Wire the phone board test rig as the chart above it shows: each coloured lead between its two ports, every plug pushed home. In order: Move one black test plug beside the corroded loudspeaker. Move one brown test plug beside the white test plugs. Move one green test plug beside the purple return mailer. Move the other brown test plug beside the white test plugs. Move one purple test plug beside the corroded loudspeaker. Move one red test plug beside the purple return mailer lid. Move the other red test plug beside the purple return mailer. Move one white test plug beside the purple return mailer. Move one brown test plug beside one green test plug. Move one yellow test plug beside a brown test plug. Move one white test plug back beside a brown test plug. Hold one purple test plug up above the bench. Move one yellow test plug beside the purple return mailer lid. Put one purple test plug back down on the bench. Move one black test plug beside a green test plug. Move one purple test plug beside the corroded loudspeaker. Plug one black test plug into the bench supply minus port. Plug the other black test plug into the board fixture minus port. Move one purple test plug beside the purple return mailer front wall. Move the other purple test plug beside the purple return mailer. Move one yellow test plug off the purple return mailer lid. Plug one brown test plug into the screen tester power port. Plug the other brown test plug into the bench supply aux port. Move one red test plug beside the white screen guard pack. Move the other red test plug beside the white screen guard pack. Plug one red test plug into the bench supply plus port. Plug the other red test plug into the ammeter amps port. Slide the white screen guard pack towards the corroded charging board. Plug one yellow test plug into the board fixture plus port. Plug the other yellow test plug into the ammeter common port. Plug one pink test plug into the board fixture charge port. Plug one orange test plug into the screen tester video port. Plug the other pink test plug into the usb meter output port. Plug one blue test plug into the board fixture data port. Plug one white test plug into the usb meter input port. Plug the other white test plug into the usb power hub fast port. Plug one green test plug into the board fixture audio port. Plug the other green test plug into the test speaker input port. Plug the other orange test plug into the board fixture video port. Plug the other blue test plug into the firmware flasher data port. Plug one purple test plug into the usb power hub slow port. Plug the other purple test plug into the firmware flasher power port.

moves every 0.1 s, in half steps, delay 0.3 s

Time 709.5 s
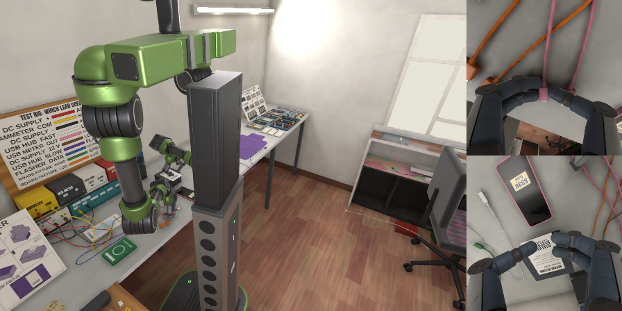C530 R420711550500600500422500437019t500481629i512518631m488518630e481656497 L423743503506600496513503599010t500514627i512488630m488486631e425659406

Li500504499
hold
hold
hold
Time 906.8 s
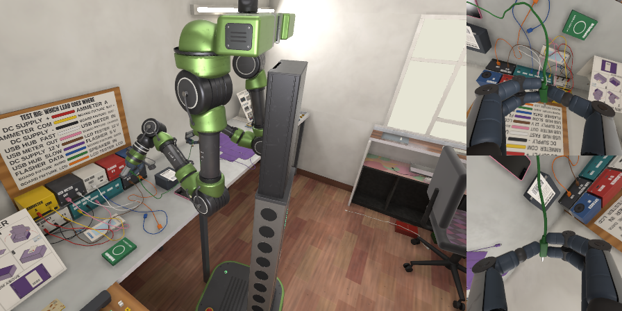C530 R444668561443577530418450472005t500487627i512510631m488509631e540643515 L396654463458588523461505408006t500512627i512489629m488489630e483645416

B502528500
B501519500
B500510500
B503503500
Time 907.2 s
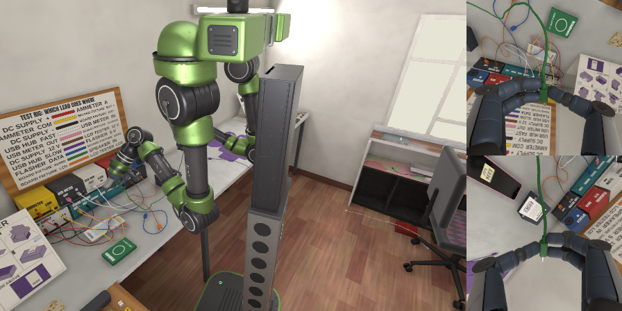C530 R436668544443577530418450472005t500487627i512510631m488509631e532643498 L388654445458588523461505408006t500512627i512489629m488489630e476645399

B511500500
B523501500
B534503500
B543504500
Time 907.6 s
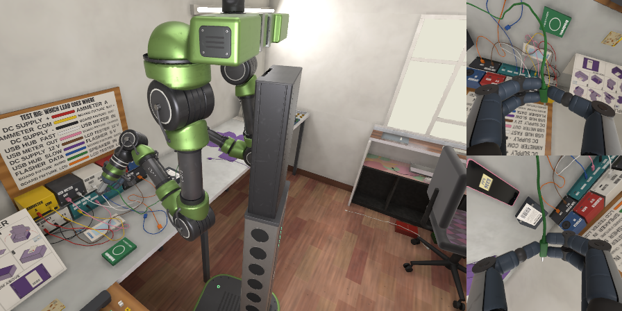C530 R434668539443577530418450472005t500487627i512510631m488509631e530643493 L386654440457588523461505408006t500512627i512489629m488489630e474645394

B550504500
B555505500
Ri500496498m500497499 B557505501
B557505501
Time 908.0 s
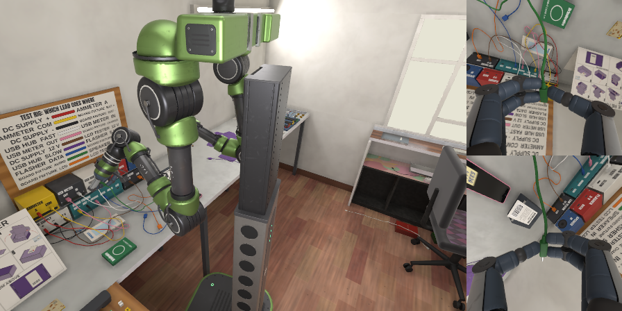C530 R423668543443576530418450472005t500487627i512510631m488509631e517643497 L375653444457587523461505408006t500512627i512489629m488489630e461645398

B553504500
B548503500
B540503500
B531503500
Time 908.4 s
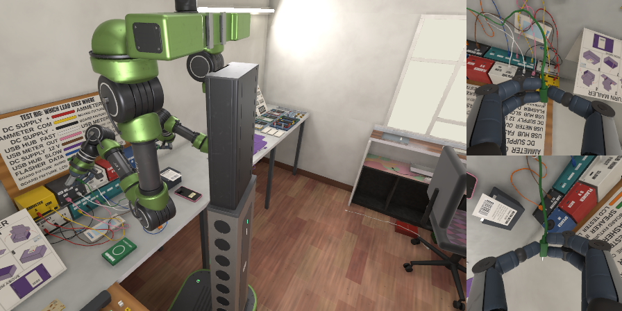C530 R398668549443577530418450472005t500487627i512510631m488509631e494643503 L350654450458588523461505408006t500512627i512489629m488489630e438645403

B519502500
B508500500
hold
hold
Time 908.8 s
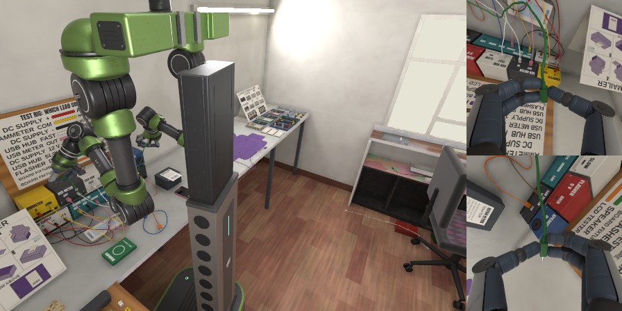C530 R381668553443577530418450472005t500487627i512510631m488509631e478642507 L333654455458588522461505408006t500512627i512489629m488489630e422645408

hold
hold
hold
L496502499
